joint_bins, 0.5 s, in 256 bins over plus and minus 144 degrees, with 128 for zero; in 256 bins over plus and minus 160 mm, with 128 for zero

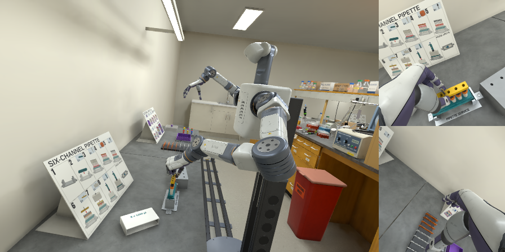R joints 82 103 -51 129 -86 80 -151, 376 -409 462, 0 0 -100, 100 0 0, 96, tips 15 -12 123, 21 106 124, 4 106 125, -13 107 122, -28 104 102. L joints 39 66 -72 127 25 -48 79, 445 189 136, 0 -30 -95, -100 4 -2, 5, tips 16 -32 125, 16 -58 126, 7 -45 63, -10 -43 57, -22 -42 51. Torso joints 805. Base. Camera 434 1026 565, -4 -98 -22, -99 2 12

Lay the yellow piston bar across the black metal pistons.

128 128 128 128 128 128 128 255 128 128 128 128 128 128 128 128 128 128 128 128 128 128 128 128 128 128 128 128 128 128 0 127 133 129 127 123 130 128 128 128 128 128 128 128 128 128 128 128 128 128
